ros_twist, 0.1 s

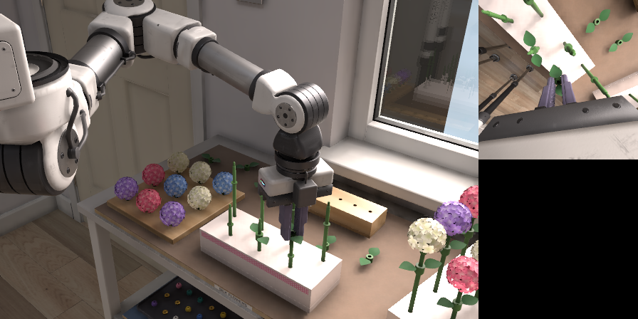R 602 -103 895, 0 1 -100, 95 -30 0, 13. Base. Camera 120 -595 1408, 53 70 -48, 80 -60 0

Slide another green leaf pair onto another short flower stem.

twist: {linear: {x: -0.001, y: -0.001, z: -0.102}, angular: {x: 0.00, y: 0.00, z: 0.00}}
gripper: {position: 0.009}
cmd_vel: {linear: {x: 0.000, y: 0.000}, angular: {z: 0.00}}
